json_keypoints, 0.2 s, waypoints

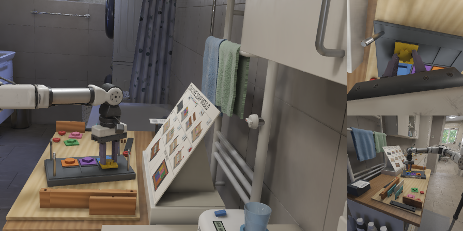R 733 -178 66, 0 0 -100, -81 -59 -1, 34. Camera 760 -1424 552, 14 96 -25, 99 -13 7
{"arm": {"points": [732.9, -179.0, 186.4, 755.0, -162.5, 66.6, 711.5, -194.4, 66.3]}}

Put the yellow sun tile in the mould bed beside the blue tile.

{"arm": {"points": [733.5, -179.8, 184.4, 742.0, -173.3, 64.5, 725.8, -185.1, 64.4]}}
